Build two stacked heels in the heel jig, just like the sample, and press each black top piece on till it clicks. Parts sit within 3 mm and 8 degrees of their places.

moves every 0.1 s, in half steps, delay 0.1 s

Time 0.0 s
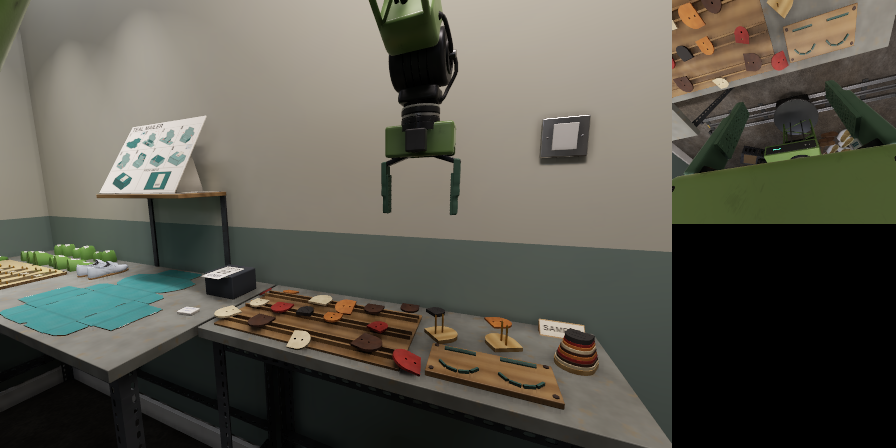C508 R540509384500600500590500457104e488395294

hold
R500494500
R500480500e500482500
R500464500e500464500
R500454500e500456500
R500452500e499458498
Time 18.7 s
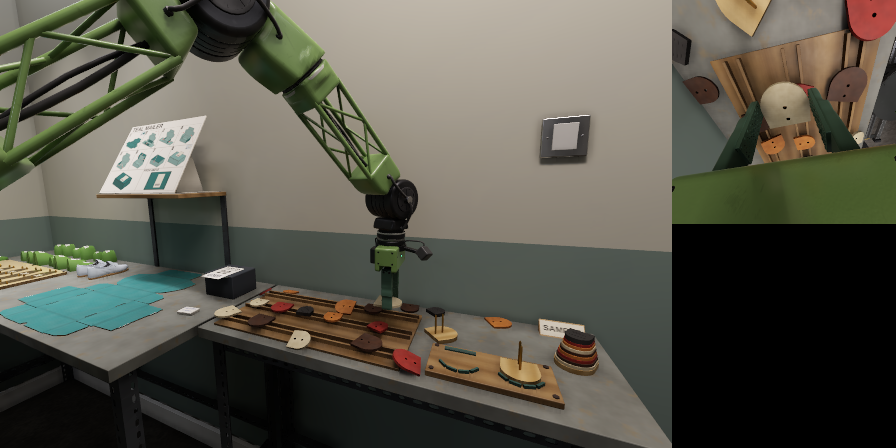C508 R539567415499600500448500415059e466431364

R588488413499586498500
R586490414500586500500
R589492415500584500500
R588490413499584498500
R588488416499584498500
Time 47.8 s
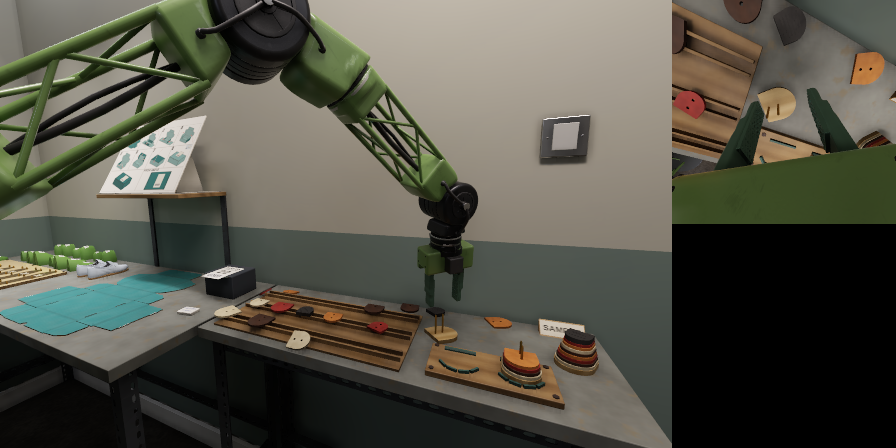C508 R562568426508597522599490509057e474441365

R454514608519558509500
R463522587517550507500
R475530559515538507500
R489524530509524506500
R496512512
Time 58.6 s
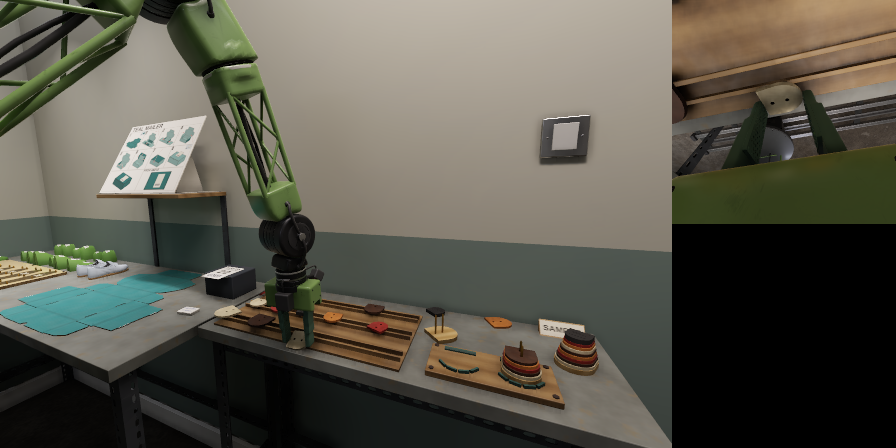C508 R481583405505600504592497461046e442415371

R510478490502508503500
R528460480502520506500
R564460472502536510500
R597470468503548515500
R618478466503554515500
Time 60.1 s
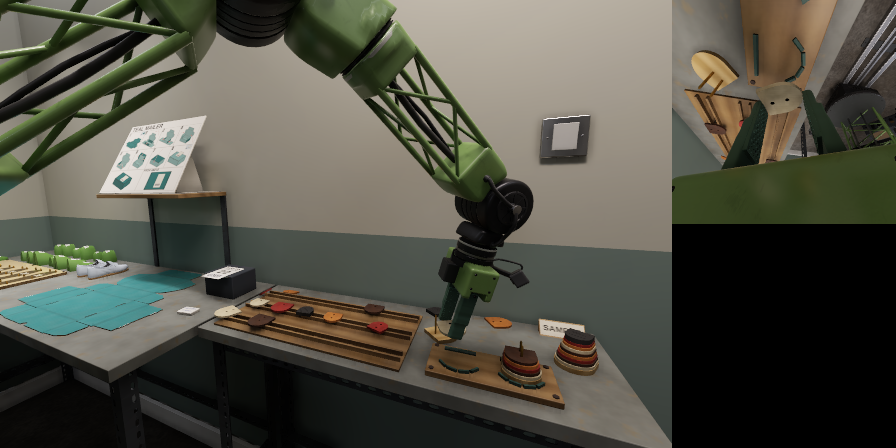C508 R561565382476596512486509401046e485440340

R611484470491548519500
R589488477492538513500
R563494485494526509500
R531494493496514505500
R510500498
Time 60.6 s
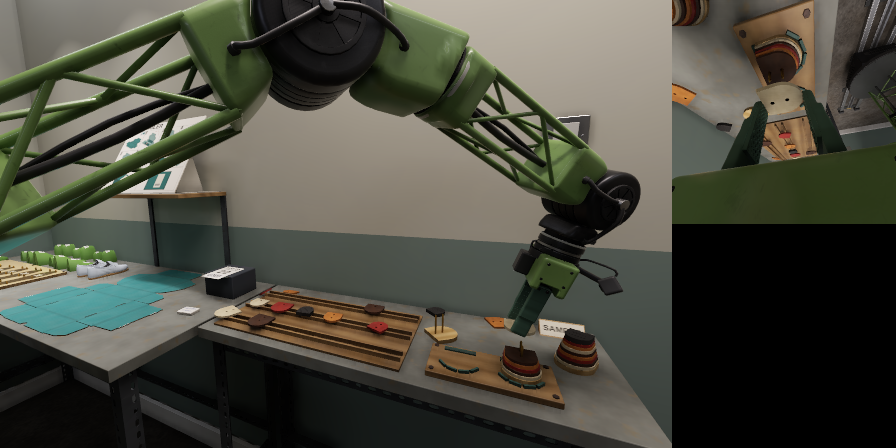C508 R582561376469594515456500410046e498459336

R500500503
hold
hold
hold
R500514500
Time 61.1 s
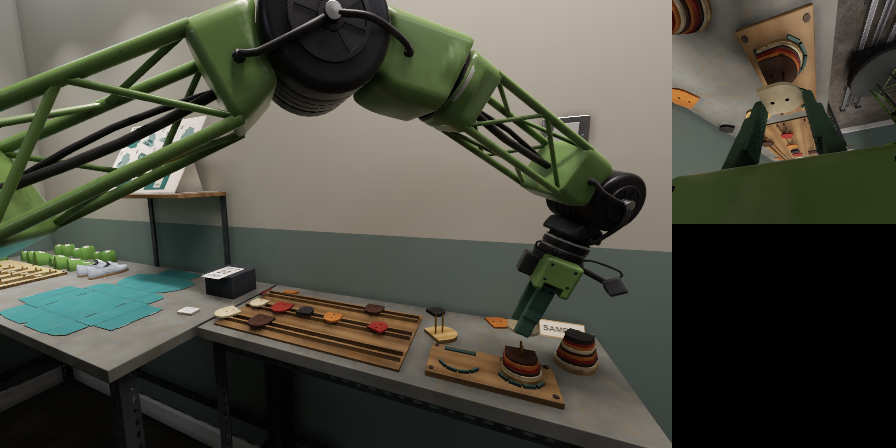C508 R582561376469594515456500410046e498459336

R500526500
R500530500
R500524500500502497500
R500518500
R500514500500500500500
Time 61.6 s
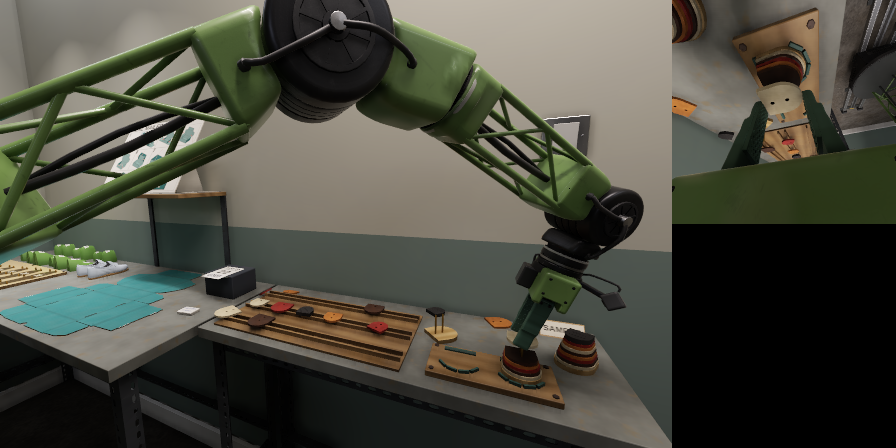C508 R582568376470594515455500411046e499461336

R500514500
R500514500
R500512500
R500516500
R500516500
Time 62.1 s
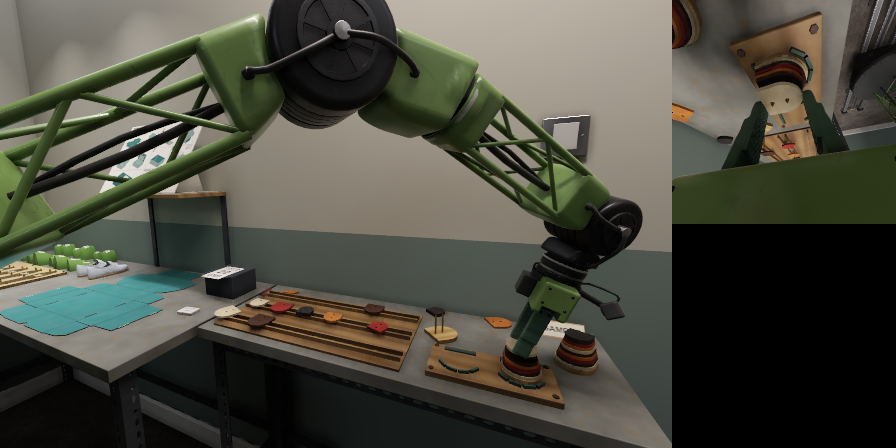C508 R582572376469594515455500411046e501463336

R500512500
hold
hold
R500502500
hold
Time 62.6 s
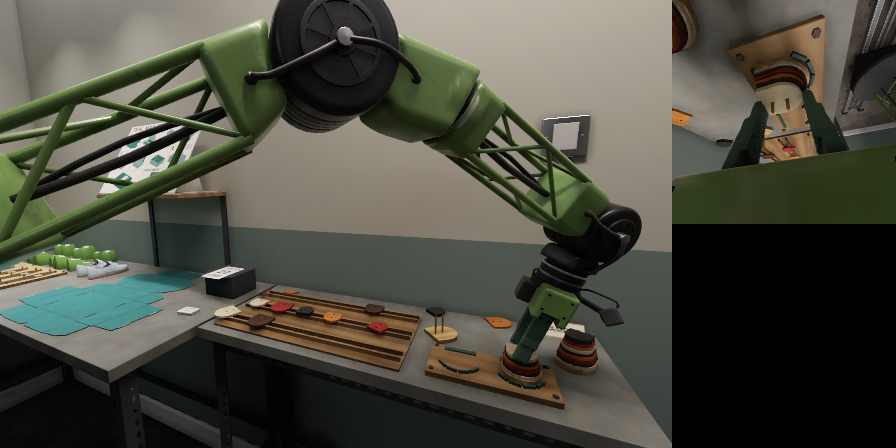C508 R582573376470594515455500411046e501464336

R500502500500500500510
R500502500500500500506
hold
hold
R498498501
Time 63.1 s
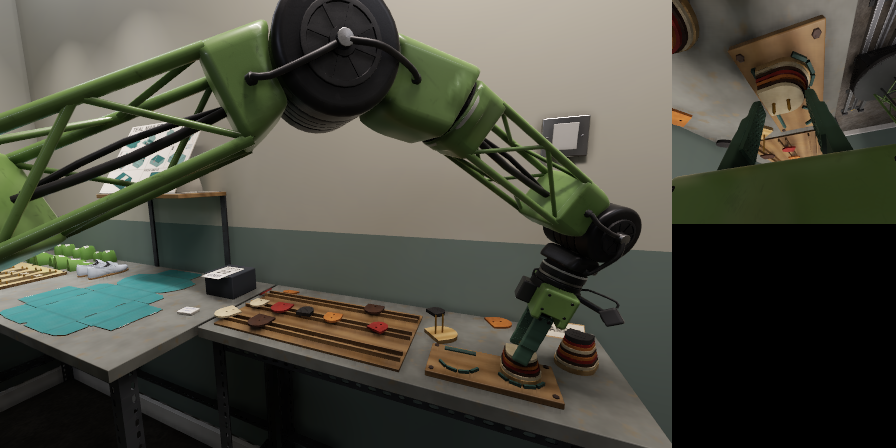C508 R582573376470594515455500411052e501464337

R497474502
R490452507499500498500
R458452527498498494500
R424474551498496490500
R401490565496496488500
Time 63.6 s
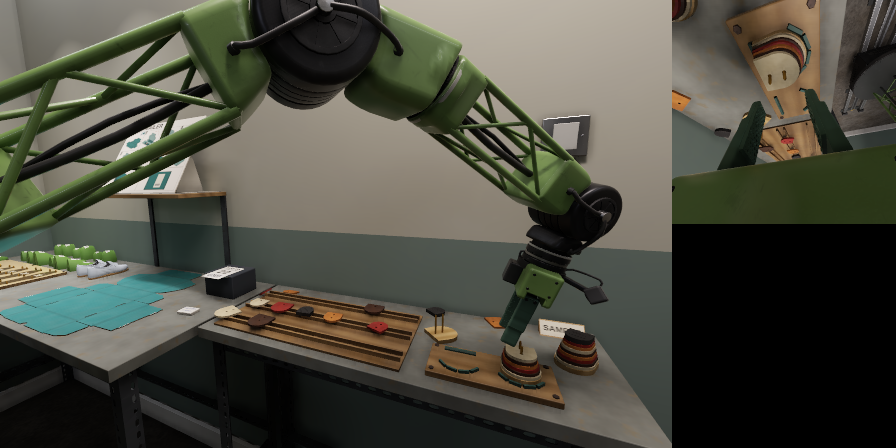C508 R573565382473595514457501410052e493451340

R398502567495496489500
R398508567495496489500
R398508570495496489500
R396506568495498489500
R396508568495496489500
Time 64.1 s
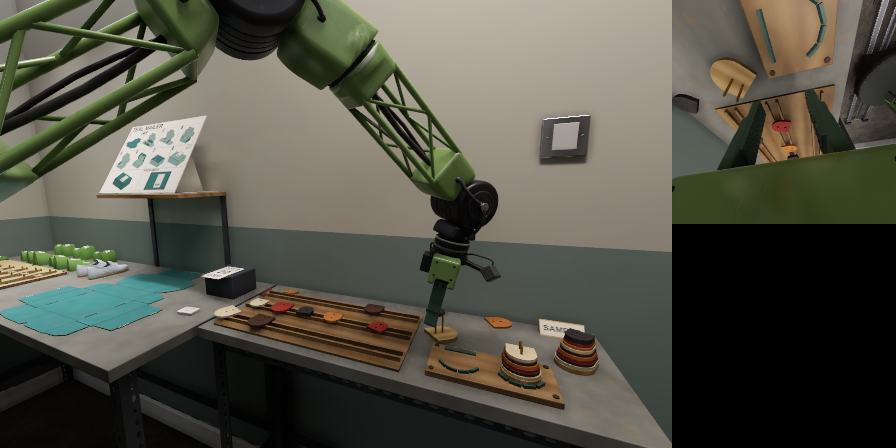C508 R545567401484598508459501409052e474434354

R398508567496496488500
R398508567496496488500
R396508568496496491500
R398508570496496491500
R402508566495496489500
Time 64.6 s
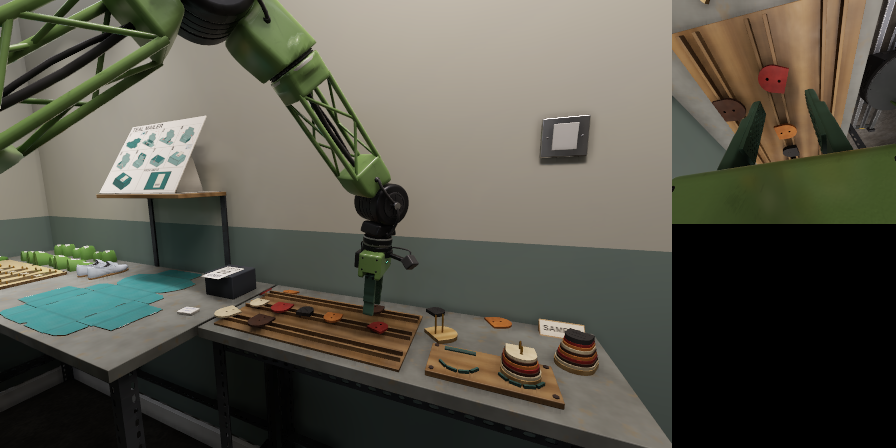C508 R517569419494600504463502407052e455424368

R408506560495496489500
R427504549495498493500
R448502534498498497500
R473504517499498498500
hold
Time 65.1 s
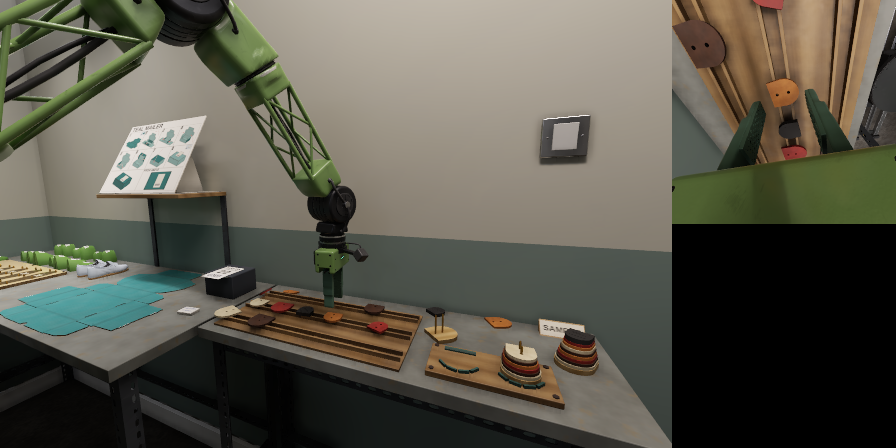C508 R499571430500600501465501406052e443421377

hold
hold
R501516502
R501530502
R501536502
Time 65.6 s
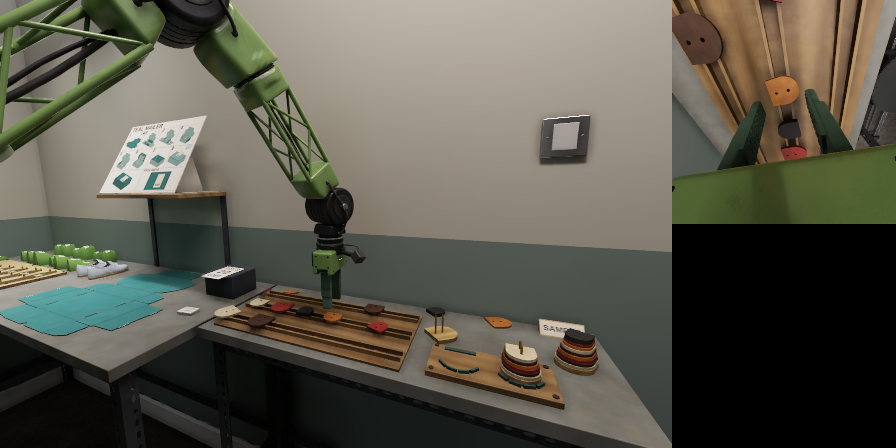C508 R499574431500600501465501406052e445423379

R500532500
R500528500
R500526500
R499518498
R500514500
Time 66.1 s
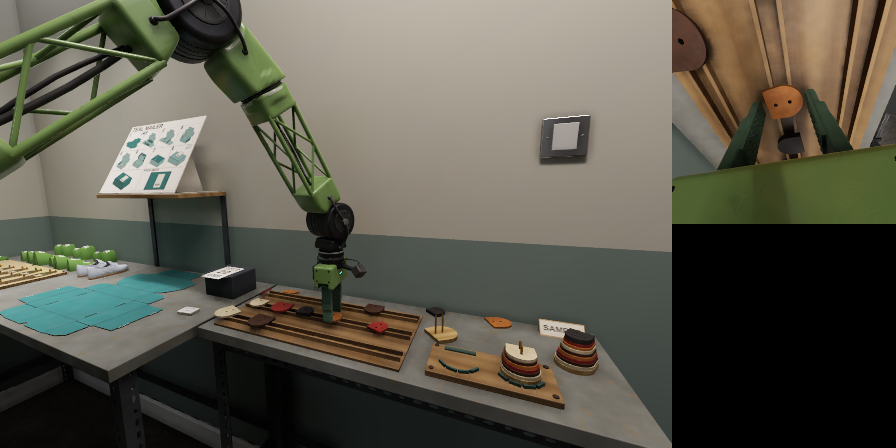C508 R499581431500600501465501406052e447427381

hold
R500502500
hold
hold
R500500500500500500483
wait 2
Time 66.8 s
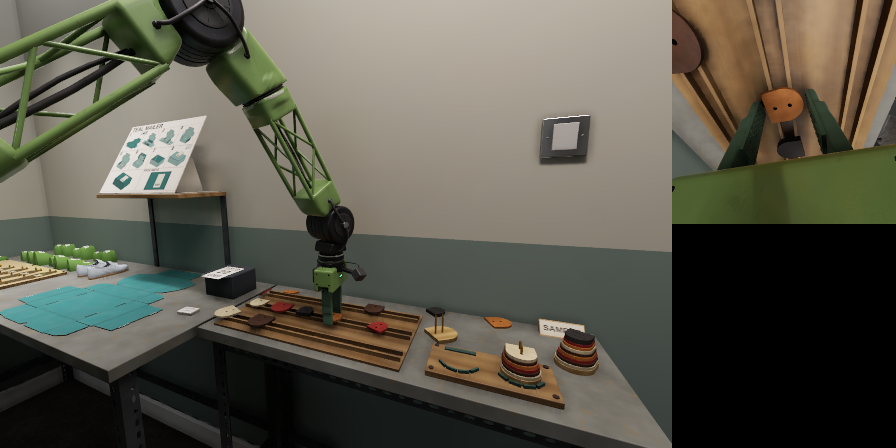C508 R499582431500600501465501406049e448427382

hold
R502496499
R510478493
R523460484
R553460465500502500500
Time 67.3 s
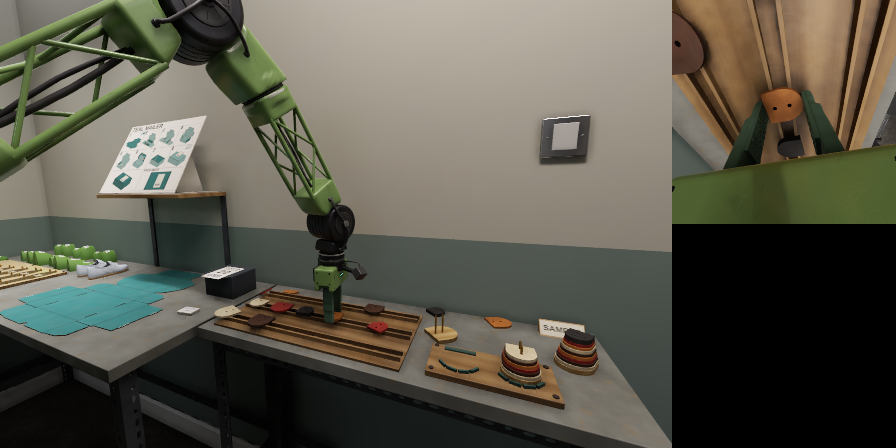C508 R501579430500600501466501406044e447425379

R584470446500504500500
R599480435498504501500
R602482433500504500500
R605486433500504500500
R604484432500504500500
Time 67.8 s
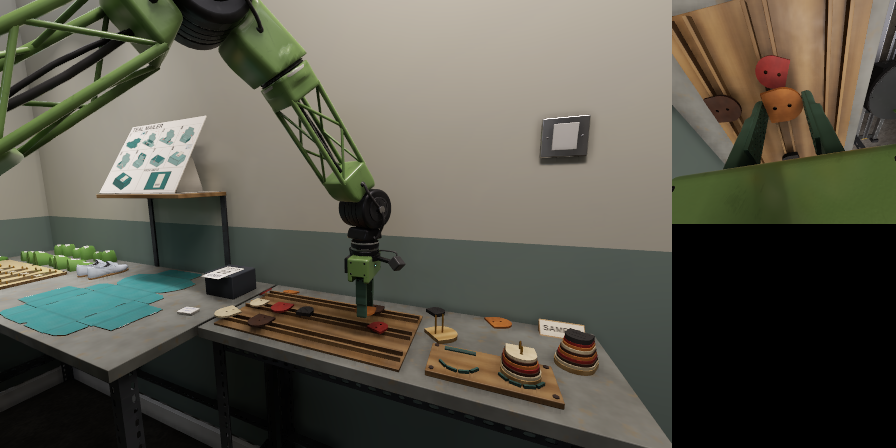C508 R524572414500600501463500407044e460427366

R604484432499504498500
R604484432499504498500
R604486432
R604484432499504498500
R604484432
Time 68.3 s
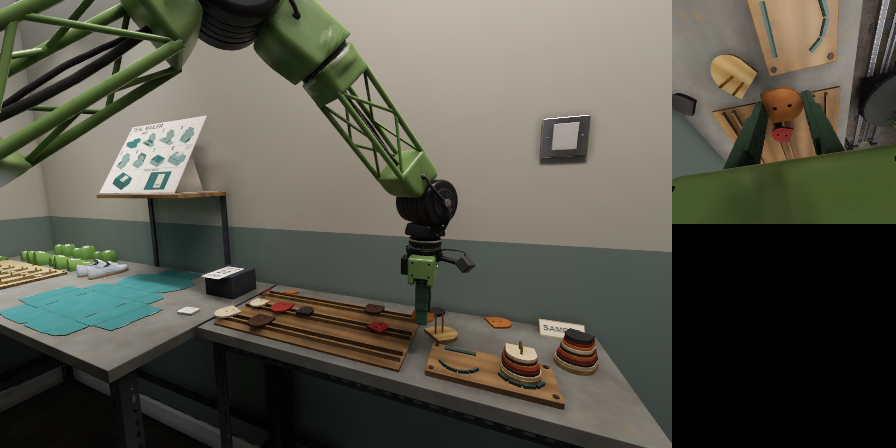C508 R553567396500600500460500409044e474433353

R602486433500504500500
R599486435502504499500
R592486440500504497500
R574488453
R552494466
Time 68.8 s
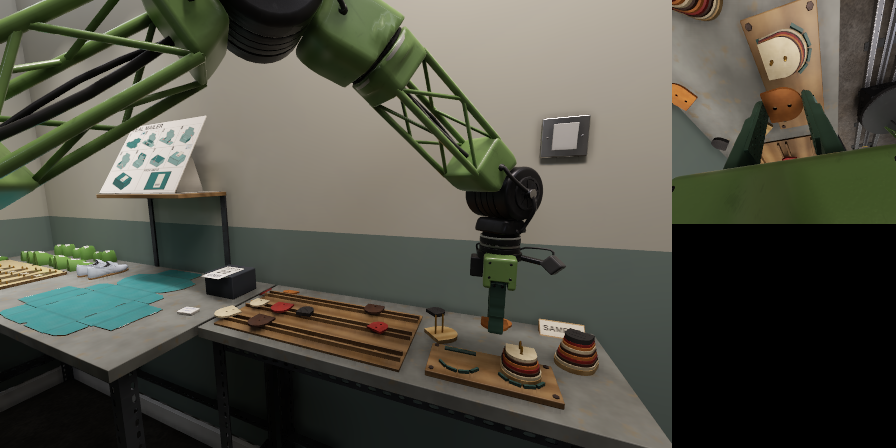C508 R579563378500600500456501410044e486443342

R525496483
R508498497
hold
hold
R499514498
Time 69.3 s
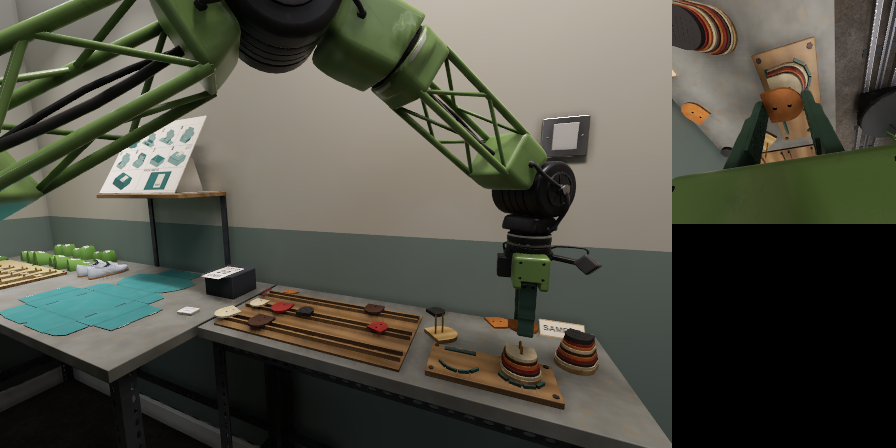C508 R584563375501600500456501410044e488444341

R499528498499500498500
R500532500
R498524501
R500518500
R500516500
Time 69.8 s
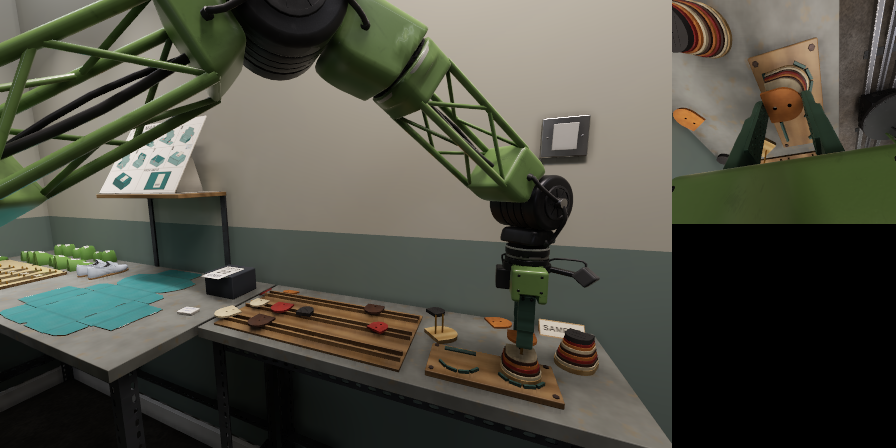C508 R584569375501600500456500410044e489447341

R500514500
R500514500
R500516500
R500516500
hold
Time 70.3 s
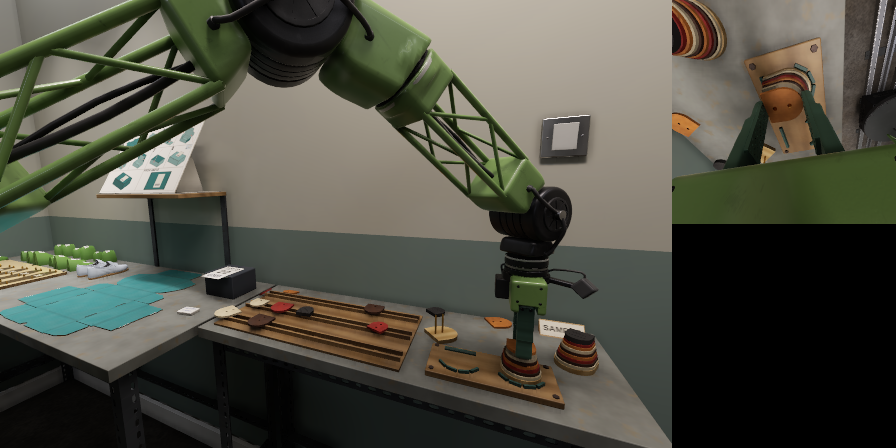C508 R584573375501600500456500410044e490449342

hold
hold
R500502500500500500510
R500502500500500500506
hold
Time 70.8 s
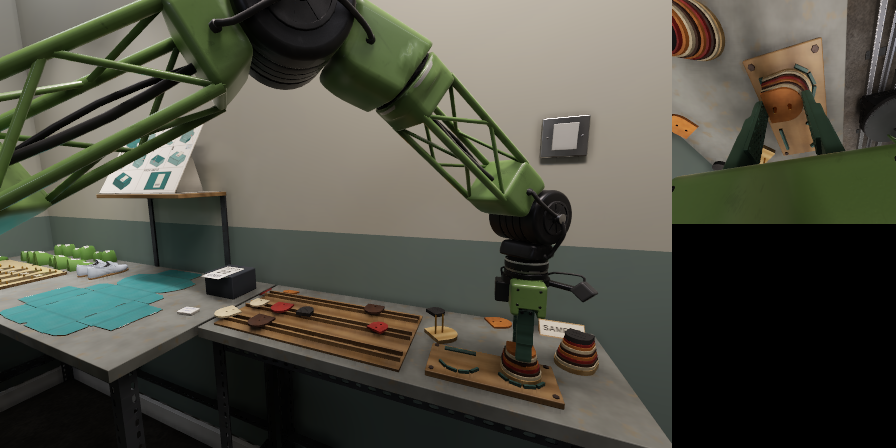C508 R584573375501600500456500410051e490449342

hold
R498490501500496500500
R495466503500492500500
R472456520500480500500
R439468545500462500500
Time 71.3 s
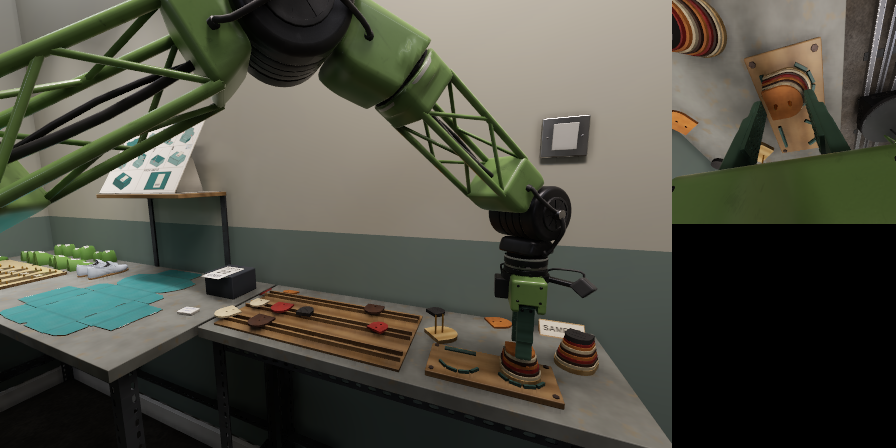C508 R583569376501600500460500408050e487445342

R414490566500448500500
R404502568498442501500
R400508570498442501500
R401510572501442502500
R401508572501442502500
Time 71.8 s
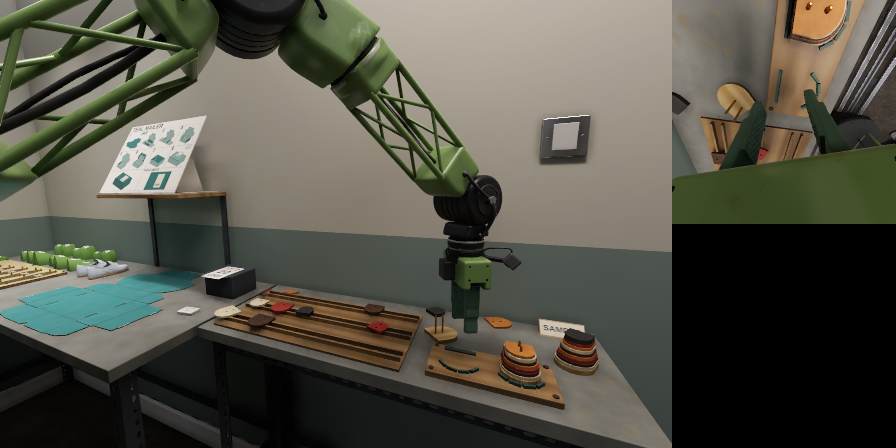C508 R559568393501600500509500400050e474434354

R400508570498442501500
R402510569498444501500
R408510567501446502500
R421508558501454502500
R440508543500466503500
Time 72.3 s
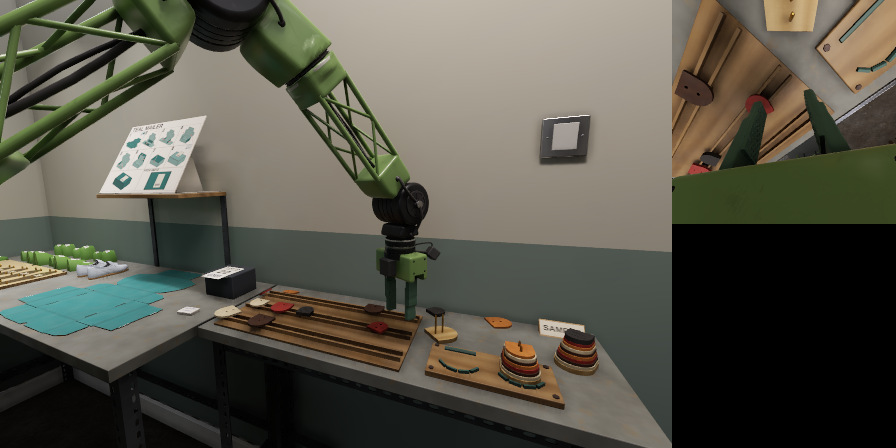C508 R533570412501600500558500419050e461428366

R464504525500478503500
R485500510
hold
hold
hold
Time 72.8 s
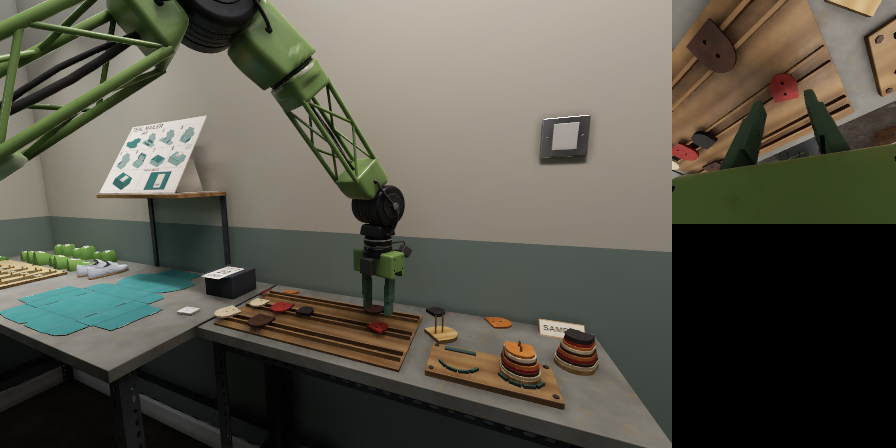C508 R526571417500600500569500427050e459427368

R500516500
R500530500
R501538502
R500534500500500497500
R500528500
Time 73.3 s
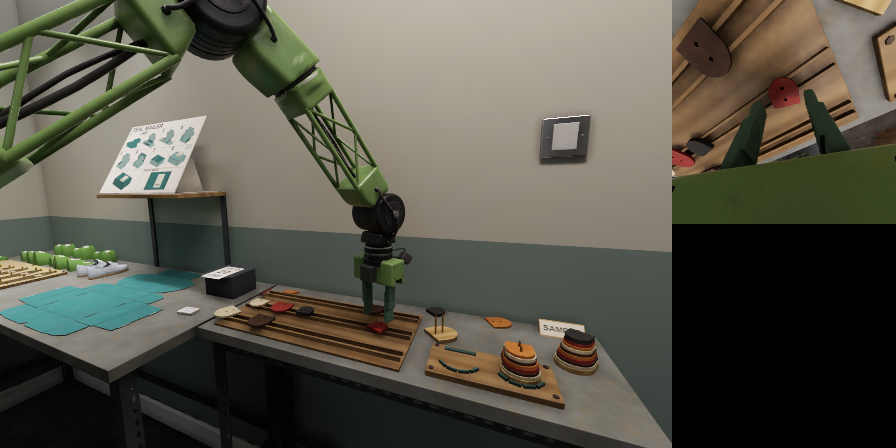C508 R526577417500600500569500427050e461431370

R500522500500500500500
R500518500
R500516500
hold
hold
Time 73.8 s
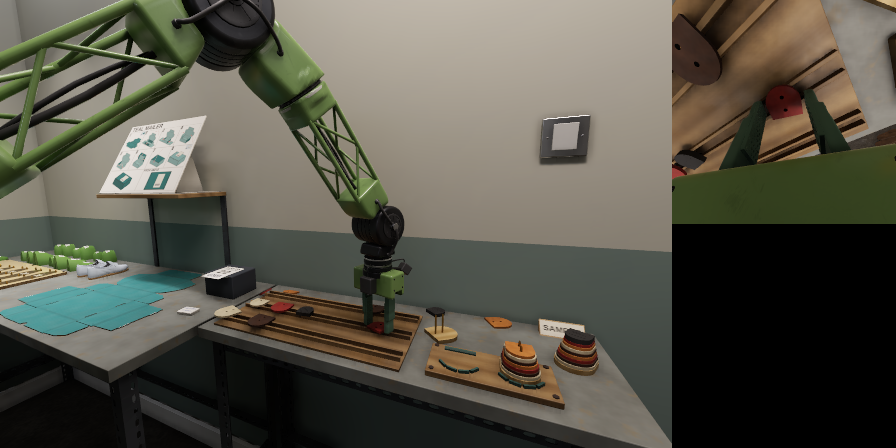C508 R526582417500600500569500427050e463433371

R500502500500500500483
hold
hold
hold
R502498499500504500500
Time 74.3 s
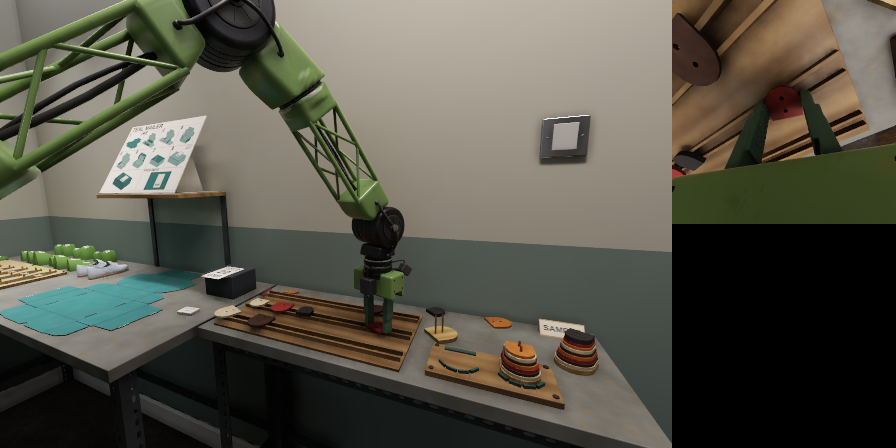C508 R526582417500600500569500427041e463433371

R507482495500516500500
R515466490500534500500
R534460476500558500500
R554466462500578500500
R565474454500588500500
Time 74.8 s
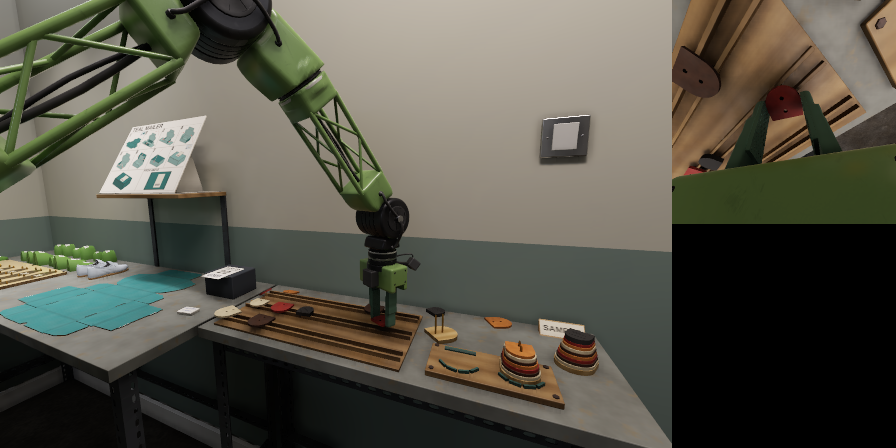C508 R532575413501600500541500409041e464431366

R567480453500590500500
R567486453500590500500
R569486452500592500500
R569486452500592500500
R569486452500590500500
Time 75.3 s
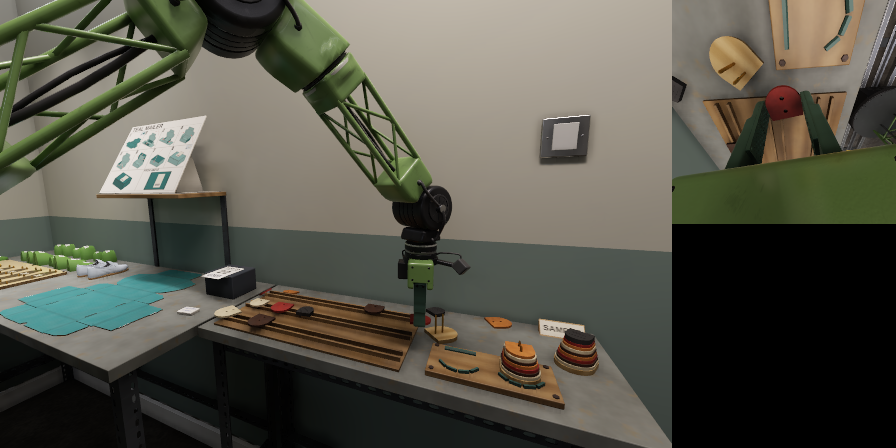C508 R550570400500600500457500410041e473434356

R567484453500590500500
R567484453499590498500
R569484452499590498500
R570486453500590500500
R569486452500590500500
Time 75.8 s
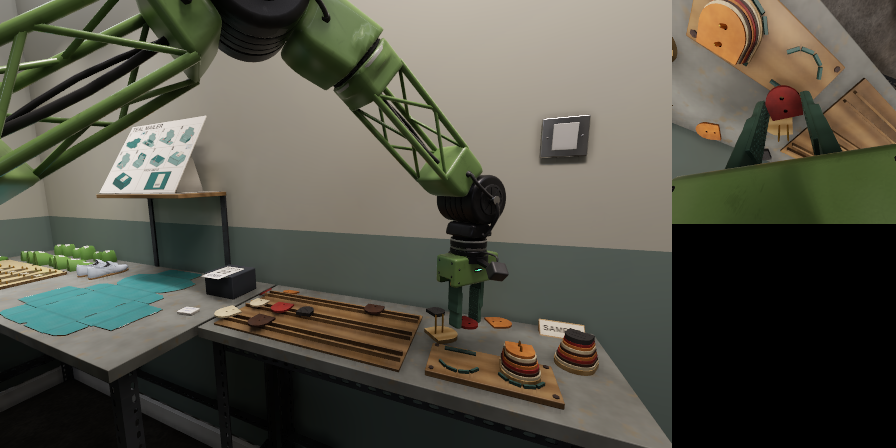C508 R568566387500600500404500473041e481440347

R565486454499588498500
R557486460499576498500
R545492470500558500500
R528496480500536500500
R510498493499516498500
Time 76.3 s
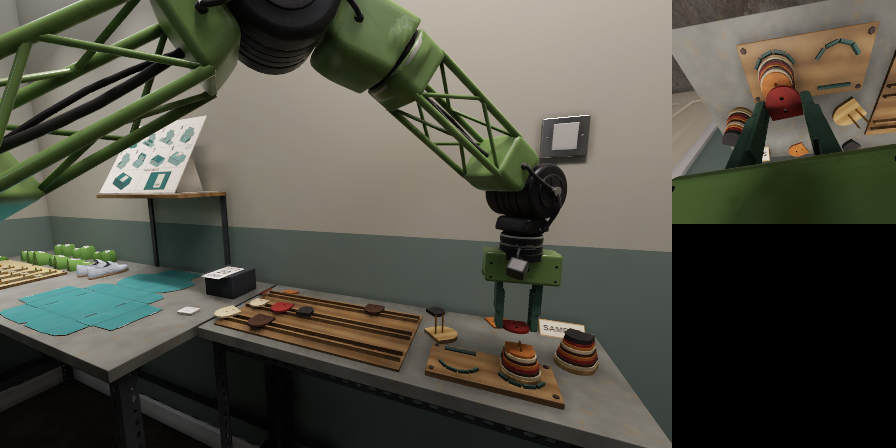C508 R584563376499600500408499540041e488445341

hold
hold
hold
R500512500
R500526500
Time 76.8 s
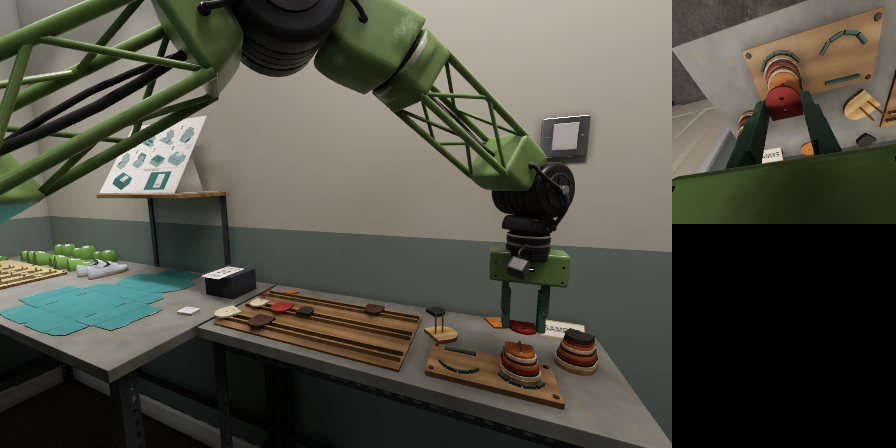C508 R584563376500600500410500543041e488446341

R500532500498498501500
R500526500
R500518500
R500514500
R500516500
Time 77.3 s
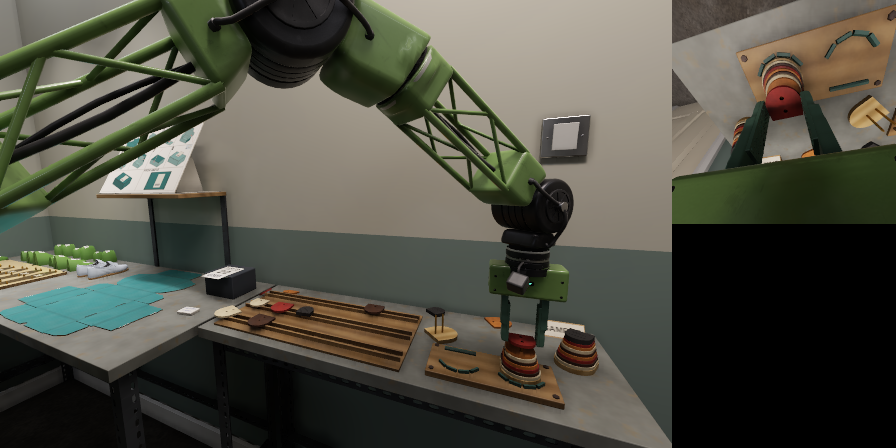C508 R584570376499600499409500542041e490449342

R500518500
R500512500
hold
hold
hold
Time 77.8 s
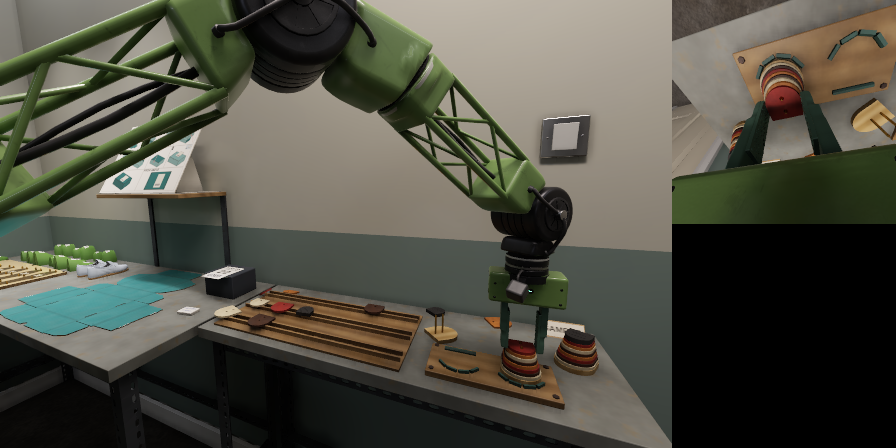C508 R584572376500600499409500542041e491450343

R500502500501500502511
hold
R500502500500500500500
hold
hold
hold
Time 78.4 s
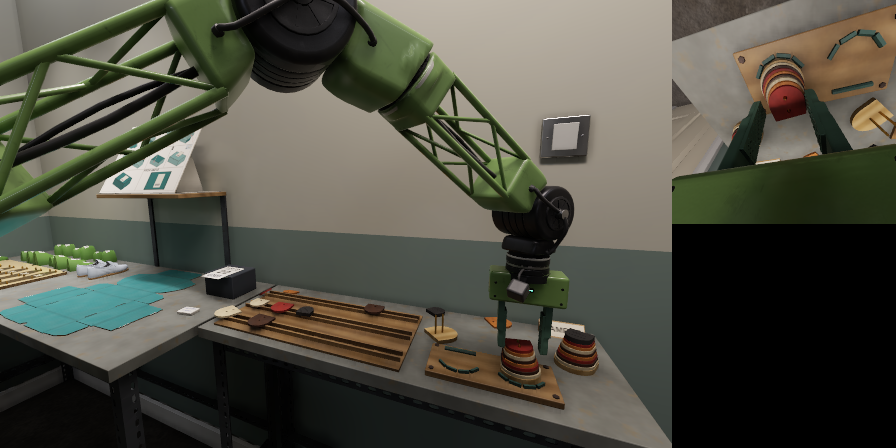C508 R584572376499600499409500542052e491450342

R500496503500494500500
R497476507502482499500
R495466521503462498500
R489472540507438495500
R488490555508424494500
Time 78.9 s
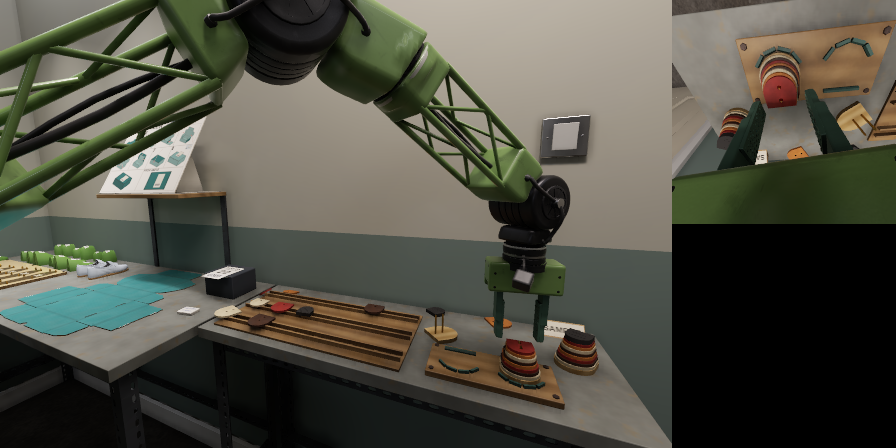C508 R583567381501600502401500515052e488447344

R486498556507420493500
R485504559507418493500
R484508560506418491500
R485508559506420488500
R486508556506420488500
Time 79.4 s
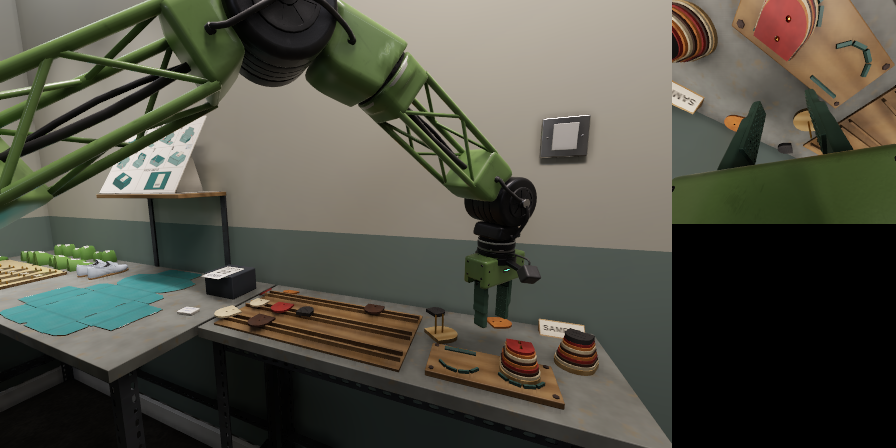C508 R579568397504599510419509443052e485446350

R485508559505422487500
R485510559502424486500
R486508556504424485500
R486508556503422483500
R486508556502424482500
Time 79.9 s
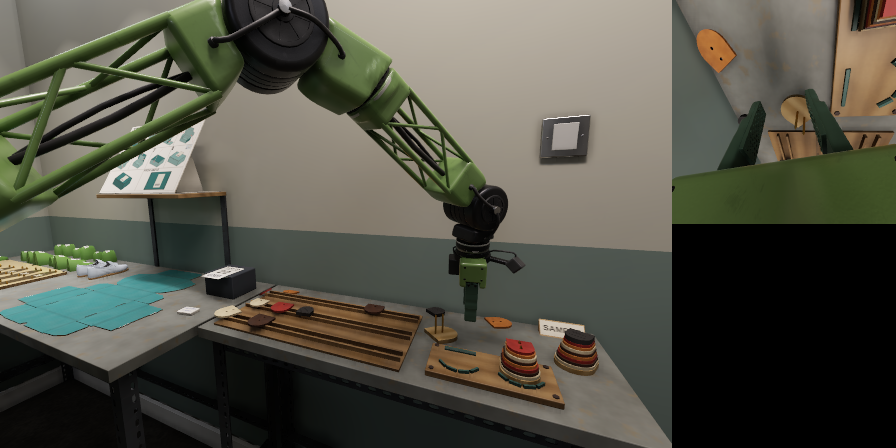C508 R575570412508598518480519404052e482447357

R486508556502424482500
R486508556502424482500
R486506556502424479500
R486506556501426477500
R486508556500426476500
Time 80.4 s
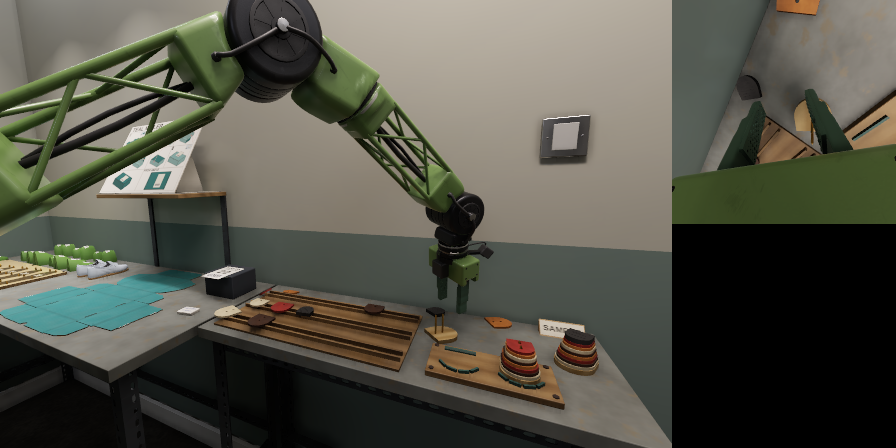C508 R571572428511596525551516415052e480448364

R484508558499424474500
R486506554499428474500
R490506544498442480500
R493504535500458486500
R495502518500478493500
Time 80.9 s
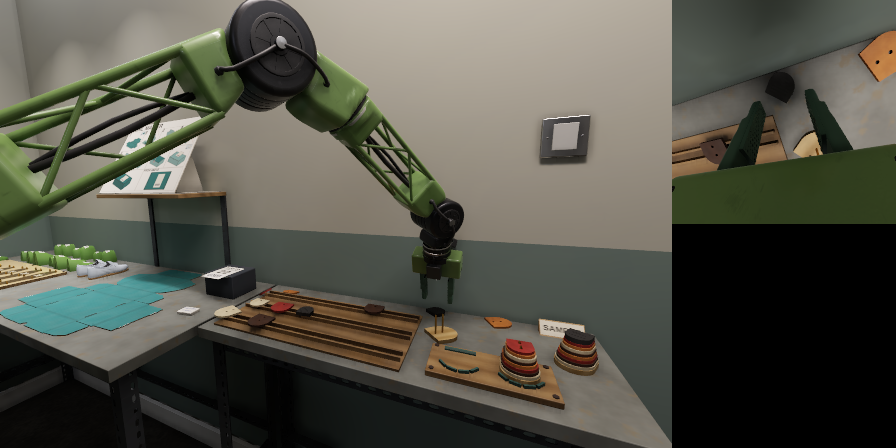C508 R568574441514594531591501458052e477450370

R498500504500492497500
hold
hold
R503514505500502500504
R504528509
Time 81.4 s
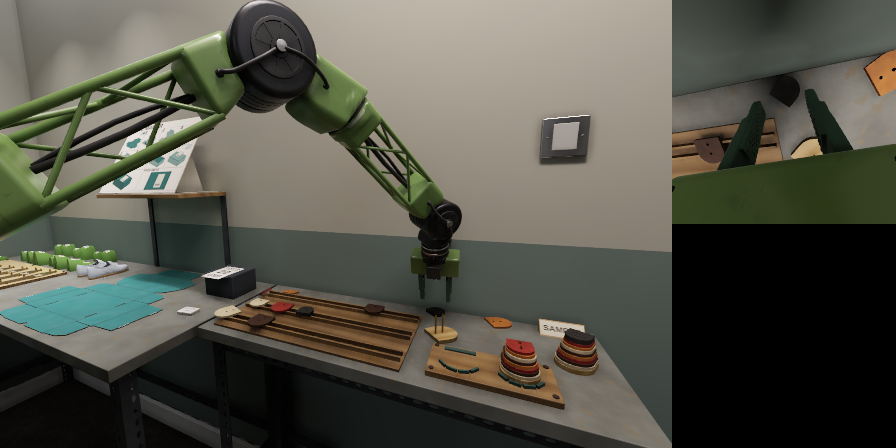C508 R568574442514594532592500461052e478451371

R505536511500500500500
R504530509
R504526509
R501524509
R502518506
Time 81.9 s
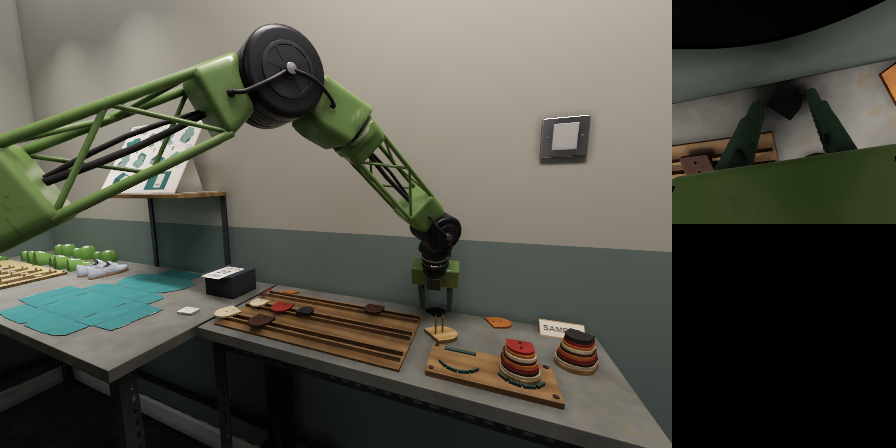C508 R569583445514594532592500461056e480457373

R501512504
R501506502
hold
hold
R501500502500500500483
hold
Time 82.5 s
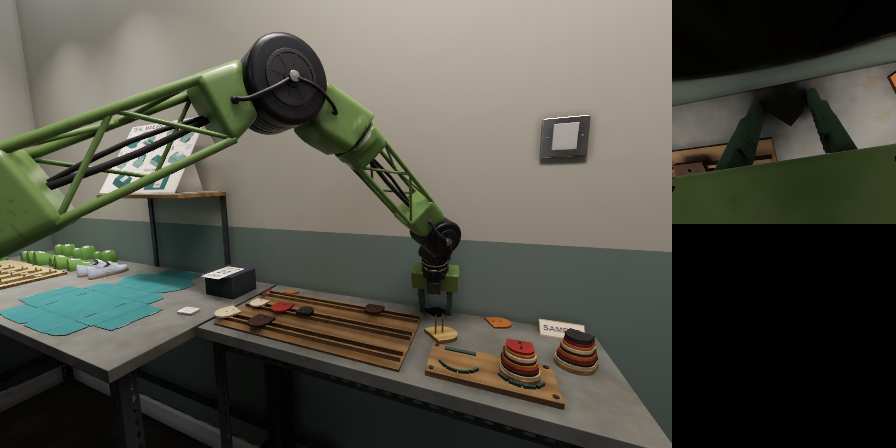C508 R569584445514594532592500461056e481459374

hold
hold
hold
hold
R501490494500508503500
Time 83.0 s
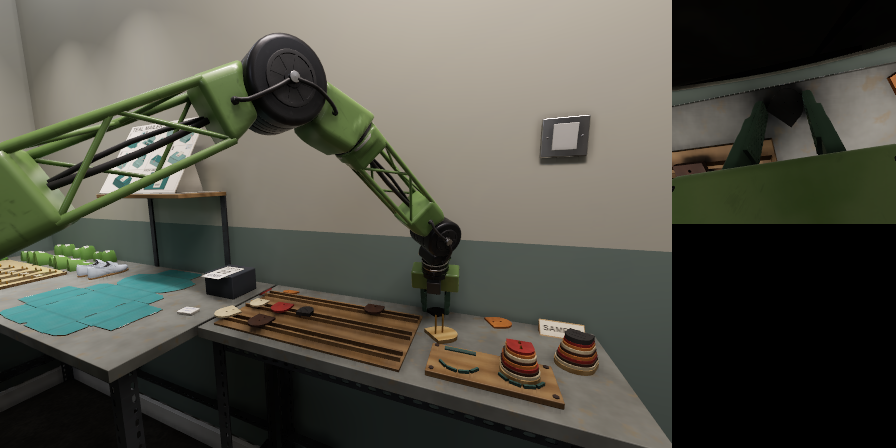C508 R569584445514594532592500461045e481459374

R501472484497522507490
R505460469494538512500
R510464451493552515500
R513476439492560516500
R516478432490564514500
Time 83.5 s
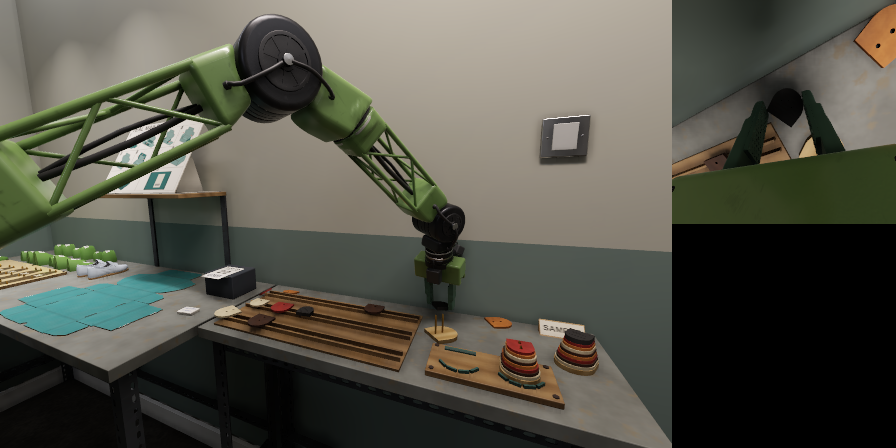C508 R571577435514597522571506429044e479453370

R518480431489566512500
R516482430490566510500
R516484430490568507500
R517484427489570505500
R517484424491570504500
